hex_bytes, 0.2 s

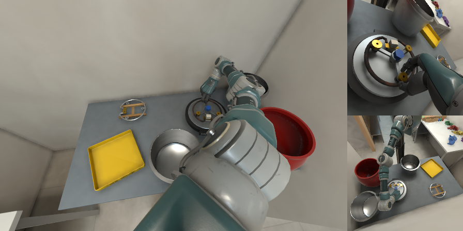R 214 629 548, 0 100 0, -66 0 -75, 25, tips 16 29 124, 24 69 126, 6 69 126, -10 43 55, -22 42 51. Base. Head -48 56. Camera 733, 0 83 56, 100 0 0

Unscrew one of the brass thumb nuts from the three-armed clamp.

8087F78038157FBB93A6C8017C18008008347F680082A8038017E38348097E6834800800800800800
